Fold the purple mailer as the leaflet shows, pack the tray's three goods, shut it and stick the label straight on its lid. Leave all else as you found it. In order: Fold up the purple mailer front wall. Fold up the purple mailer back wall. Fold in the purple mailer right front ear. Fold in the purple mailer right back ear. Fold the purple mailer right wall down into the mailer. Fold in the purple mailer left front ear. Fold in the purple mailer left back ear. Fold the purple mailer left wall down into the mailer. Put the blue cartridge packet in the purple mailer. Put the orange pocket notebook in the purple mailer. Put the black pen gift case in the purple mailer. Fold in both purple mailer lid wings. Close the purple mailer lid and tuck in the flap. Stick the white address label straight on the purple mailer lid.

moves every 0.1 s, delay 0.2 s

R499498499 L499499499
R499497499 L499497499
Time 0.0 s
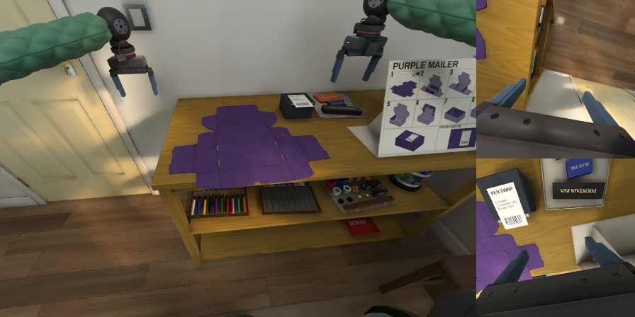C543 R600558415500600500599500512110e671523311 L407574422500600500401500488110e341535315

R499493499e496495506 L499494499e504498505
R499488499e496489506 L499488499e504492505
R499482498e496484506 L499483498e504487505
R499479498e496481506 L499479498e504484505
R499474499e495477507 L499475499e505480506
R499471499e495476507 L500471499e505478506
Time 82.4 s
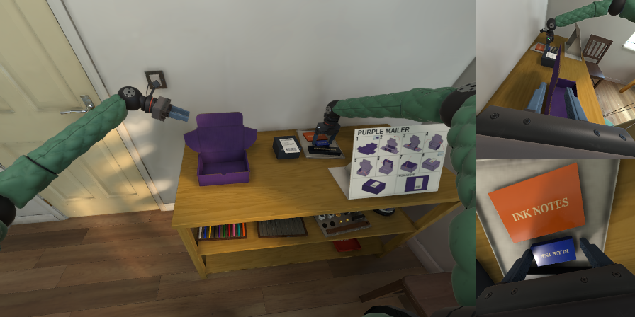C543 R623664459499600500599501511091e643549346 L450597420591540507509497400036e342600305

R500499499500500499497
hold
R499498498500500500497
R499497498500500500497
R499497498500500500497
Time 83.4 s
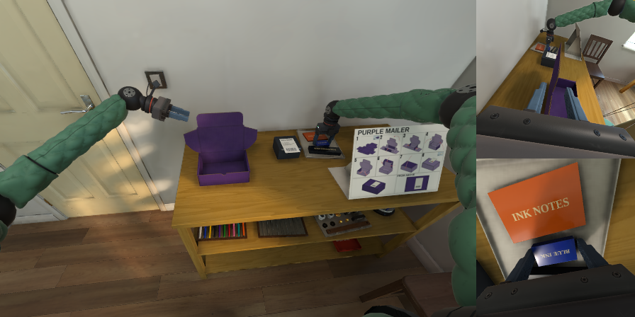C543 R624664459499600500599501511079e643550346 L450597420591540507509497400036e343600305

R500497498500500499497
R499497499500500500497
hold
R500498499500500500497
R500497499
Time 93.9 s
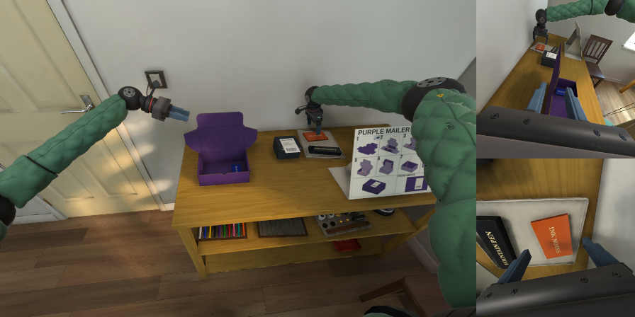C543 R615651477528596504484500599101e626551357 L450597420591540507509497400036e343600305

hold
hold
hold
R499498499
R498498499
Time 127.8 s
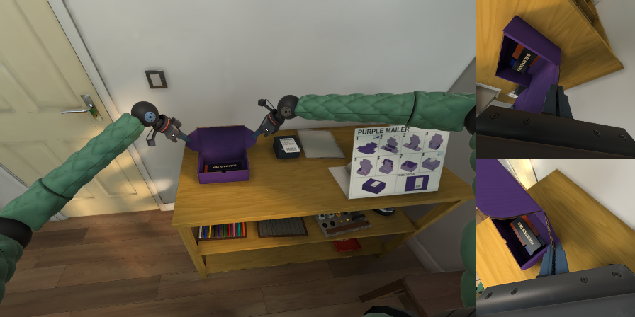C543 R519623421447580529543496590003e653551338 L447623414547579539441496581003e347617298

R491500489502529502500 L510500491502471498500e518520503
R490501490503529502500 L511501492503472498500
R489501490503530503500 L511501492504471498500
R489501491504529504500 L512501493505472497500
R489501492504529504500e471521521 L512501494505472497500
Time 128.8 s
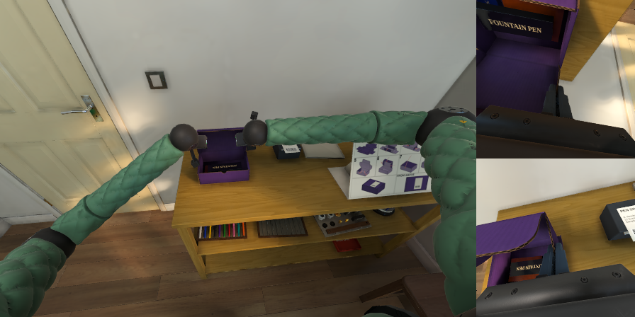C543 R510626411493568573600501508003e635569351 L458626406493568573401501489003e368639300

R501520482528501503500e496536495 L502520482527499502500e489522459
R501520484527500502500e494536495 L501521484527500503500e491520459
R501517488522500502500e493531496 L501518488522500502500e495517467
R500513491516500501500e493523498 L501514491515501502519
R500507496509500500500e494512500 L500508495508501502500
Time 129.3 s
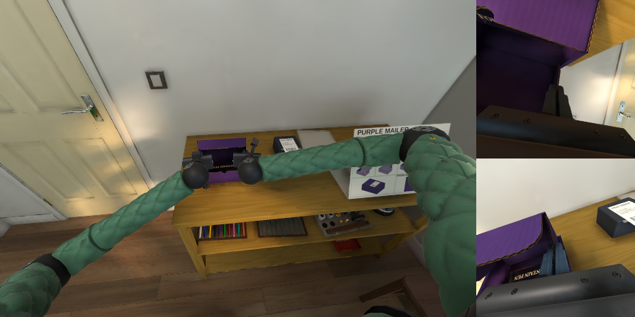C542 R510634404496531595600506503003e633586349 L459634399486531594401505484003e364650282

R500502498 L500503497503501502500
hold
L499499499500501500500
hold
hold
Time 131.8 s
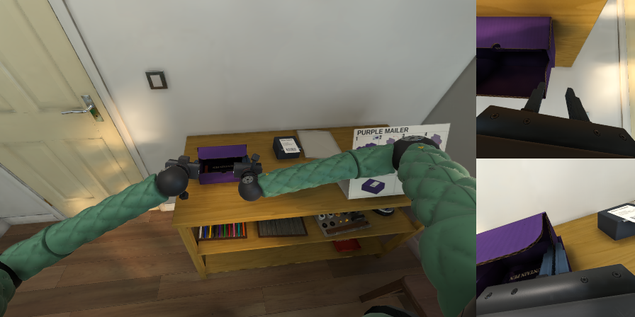C542 R510637403495520598600506504002e633588349 L453624384500554584403480512048e345628285

L515477504482518518500
L516477504482518517505
R498500498500499500507 L518480506482519516500
R497500498500499500507 L521484508482520514504
R497500497500499499507 L526491511482521511500
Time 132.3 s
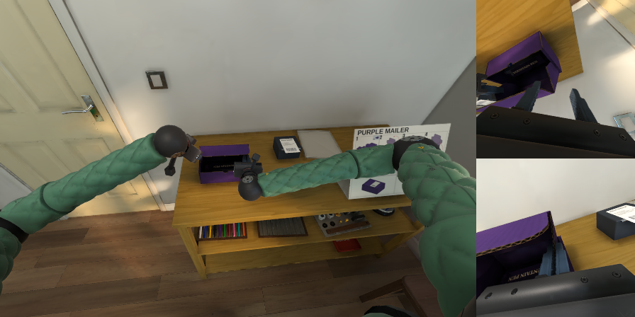C542 R511637403497520598600507502004e633589349 L458614385502577564420462548058e347613302

R500498499499499500507 L528498512481522509504
R500498499 L530502513481523508500
R500498499500500500500 L530504513480523507504
L530504513480523507500e533476536
L530504513480523507500e532465537
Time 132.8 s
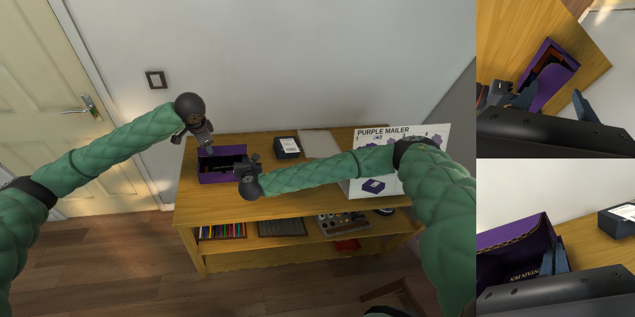C543 R510637402496521598600506503003e632588349 L473612392506595530457475587071e362600325

L528504512483520506500e530460534
L527507510486517505500e532470529
L523511506491510503500e529488520
R499499498500500500521 L520514503496505502500
R500499498 L514513501
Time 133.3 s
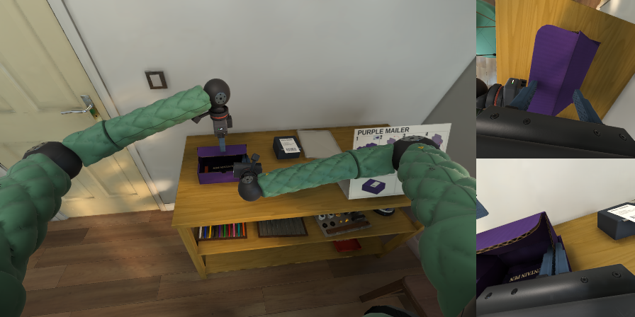C543 R510637402495521598600506503003e632588348 L488617398501600501489499599071e377585340

R500498497500499499500 L510509500
R502497489500498498500 L505504499500500499500
R504495481500497498512
R510493477495496502500e518494489
R517492479489496508497e530487482
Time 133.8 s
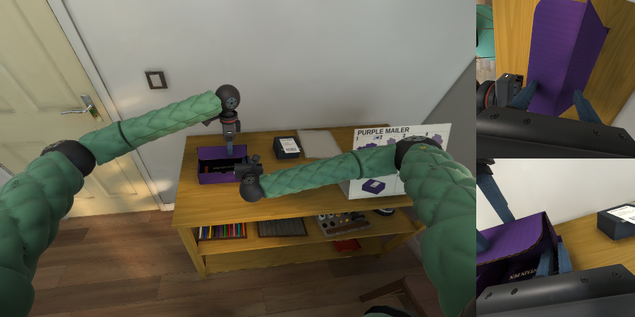C543 R511637398493521598600504506023e635588347 L493622398500600499491501600070e382587341

R526493488483496513497e544480472
R530496499478495516500e550474465
R525498509475492516497e547469465
R518501515474490515497e536469471
R509504521474489513500e522469483
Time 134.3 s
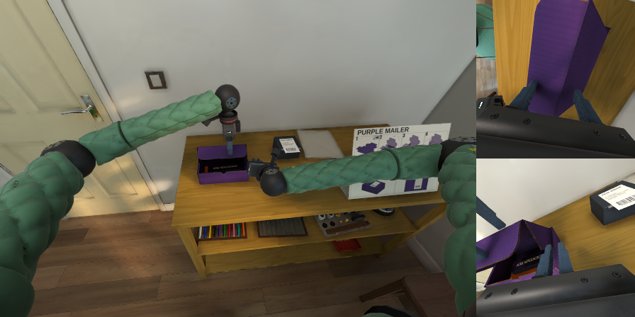C543 R523635395478547585596528510011e656577332 L492621399500600500491500600070e381587342

R503506525474488511497
R500506524477488509497
R499505520480489508500
R499504517482491507500
R499503515484492506497
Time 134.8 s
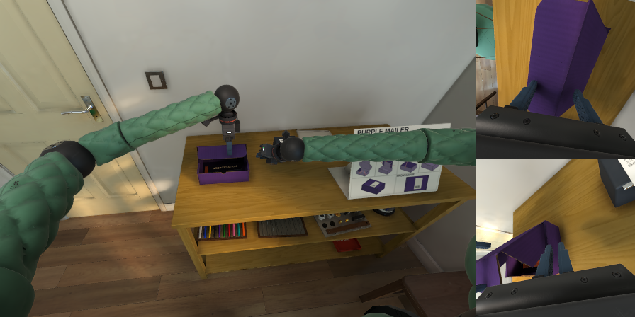C543 R526639406453570554586550511006e662563328 L492622399500600499491501600071e381587341

R498504514485492506500
R497504514486492505500e485494516
R496504514487493505500e487513513
R494507516486491505500e484533514
R490509520485488506500e478541518
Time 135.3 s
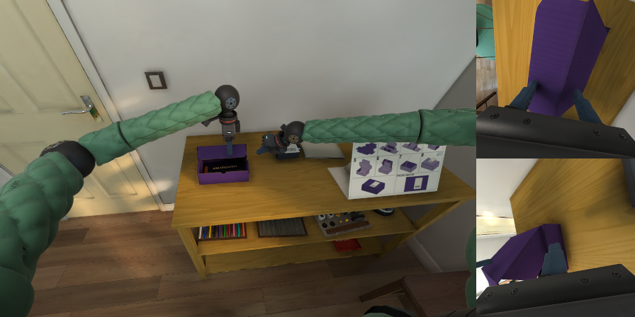C543 R525641414440575530580560509000e658555333 L492622398500600500491500600070e381587341

R485510523484486508500e469543524
R481512525483485509500
R476513527482483509500
R467514522484485508500
R460514513490490505500e442530532
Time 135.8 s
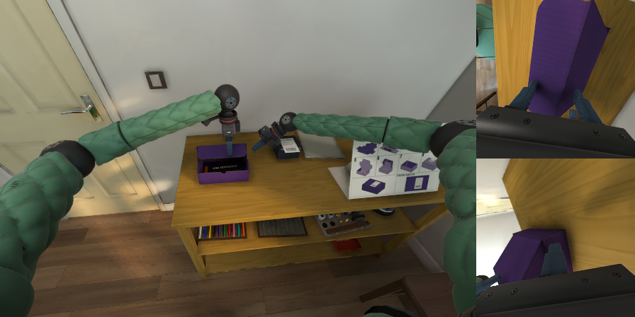C543 R518647428428568489568573507000e642575345 L492621398500600500491500600071e381587341

R459513501496496502500e456518523
R464509492499499500500
R473506489500500500500
R483503491
R491501495
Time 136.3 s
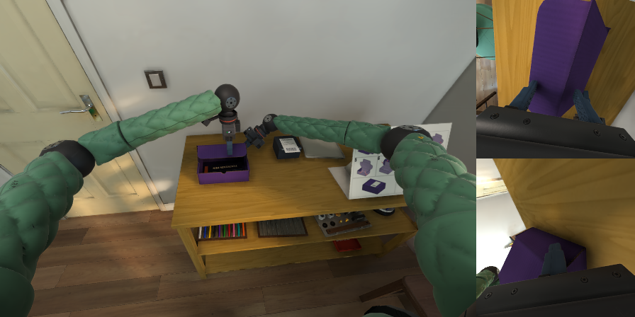C543 R500654429426563475564577506000e625583353 L493621398500600500491500600070e382587341

R497500498
hold
hold
hold
hold
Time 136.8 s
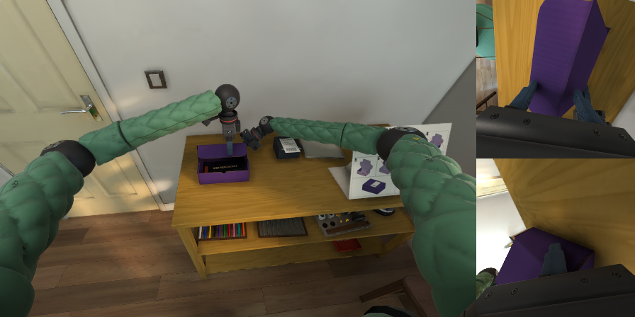C543 R498655428426563476564577505000e624584354 L493621398500600500491501600071e382587341

hold
L498499498
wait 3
L499503499500500500494
L499508498
L499513499501500500500
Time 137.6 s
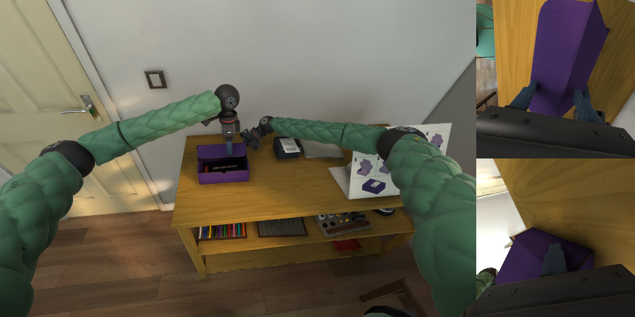C543 R498655428426563476564577505000e624584354 L492622398500600499491501600070e381587341

L499515501502500500494
L499517503504500501493
L499518505506500501500
L499518503508500501500
L499518500509500500500
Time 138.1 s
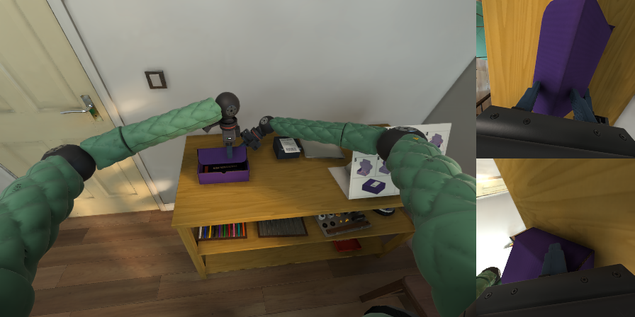C543 R498655428426563476564577506000e624584354 L492629399499600504491496599058e381590340

L499518497509500500500
L499518496507500501500
L499517496
L499514496500500500500
L499510498
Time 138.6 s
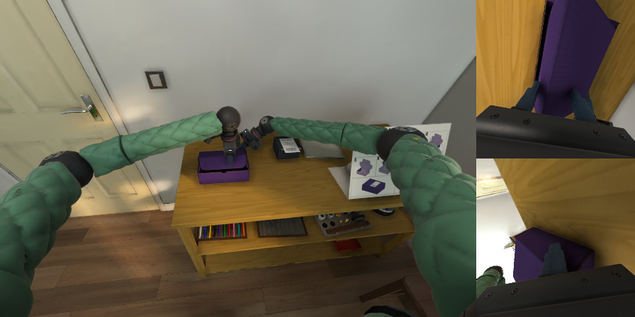C543 R498655428426563476564577506000e624584354 L492637399498599517491483598059e379594338

L499505499
hold
hold
hold
L499503499497500500510
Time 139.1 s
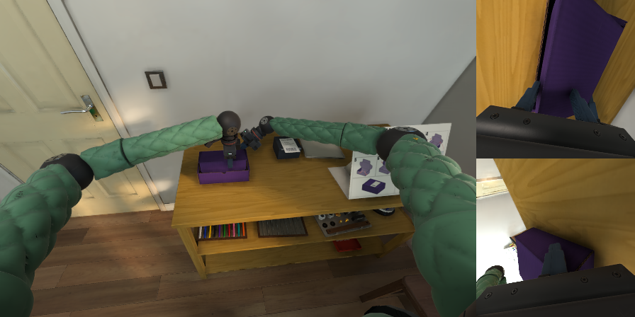C543 R498655428426563476564577505000e624584354 L492640398499599517491483598059e379595337

R500498498 L498505498494500499500
R506496502 L498508497490500499500
R515492505502500499500 L498509496487500499500
R526485507507501498500e511489496 L499510496485500498500e511505504
R534478505512501496500 L499509497485500498500e513506504
R539473501519502494500 L499507498488500499500
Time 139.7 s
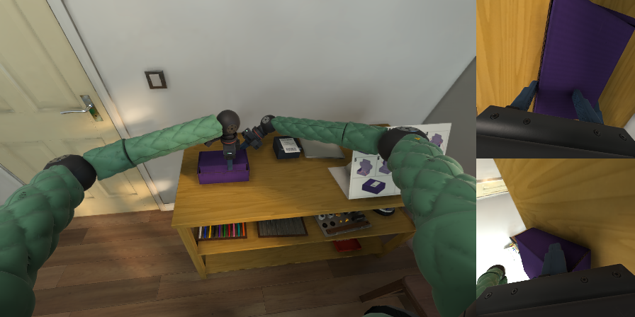C543 R502653430427564477564576507000e628581352 L492643397500600502491498600068e381597337

R539472496524502492508 L499505498491500499500
R535474491525500490500
R529477488525498488510 L498500498498500500494
R521484485523495486500e516470490 L497496499
R516487482522493483505 L494492502500500500500
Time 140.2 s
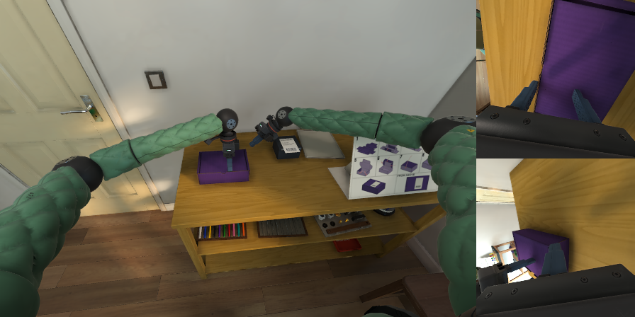C543 R521641429436576505574560532010e648565341 L492645397502599487492513599069e383599338

R513490480520492482500 L487488508503500500500
R512491479520492482505 L479486513505500501494
R513492479520492482500 L473488518507500501500
R513491479520492482506 L470490521508500501494
R513492480520492482500 L467493522509500501500
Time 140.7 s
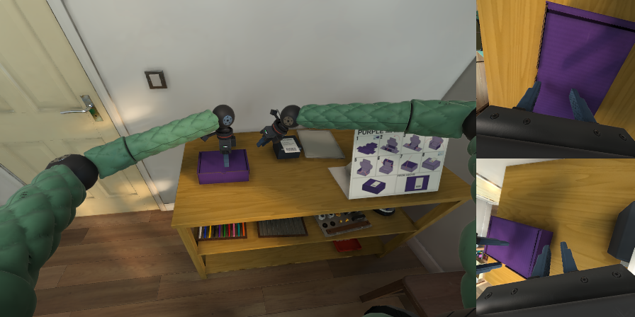C543 R529636421455585527580524555020e654553336 L487642400501600490492510599057e380596337

R512492480521492482500 L470494521508500500494
R513493481521492481500e503498497 L474495517507500500500
R515494484521492482500e502500497 L484496511505500500494
R518498489521492481500e503503497 L491498505e500496501
R521502493521492482500e504507496 L497499501501500500494
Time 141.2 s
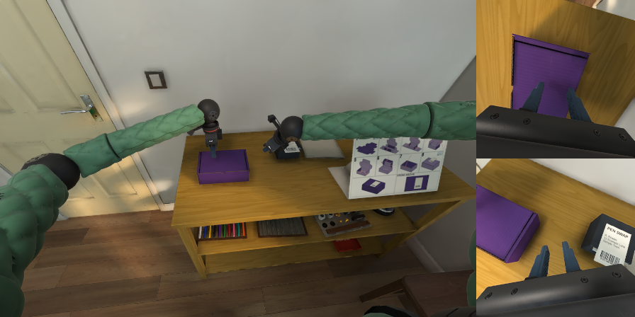C543 R537632410479580556569472567026e660549331 L472638411500600505492495600038e370592333

R523504497521492482500
R523506499521492482500
R523505499521492482500
R523506499521492481500
R523505500521492482500
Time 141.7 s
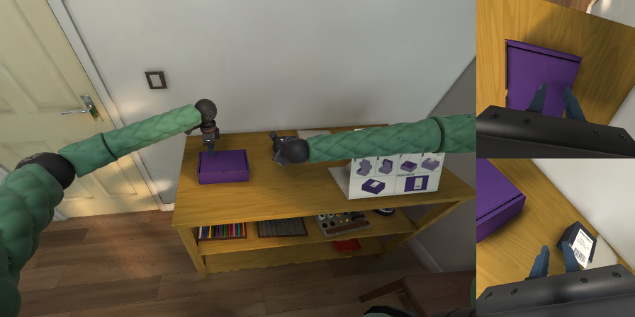C543 R548634408491559580544430556026e664554326 L470639413500600506492494599033e369591333

R523507500521492482500e506512493 L499498499500500500497
R523506500520492483500e507515490
R523507501519493484500e508522487
R526512507516494487500e510522485
R525516513511496491500e504515493
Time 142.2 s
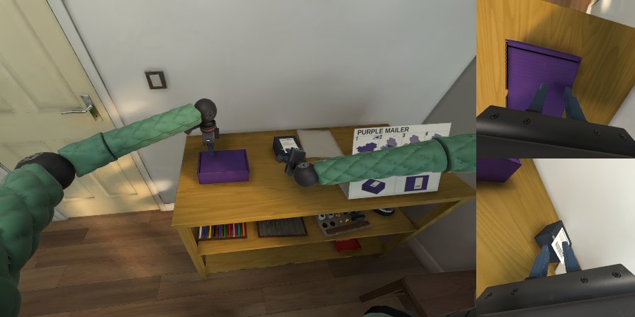C543 R560638408493530595511405531026e669562319 L470638413500600506492494599030e369591333

R521514515505498495500
R513511512502499498500
R507506507
hold
R500498499
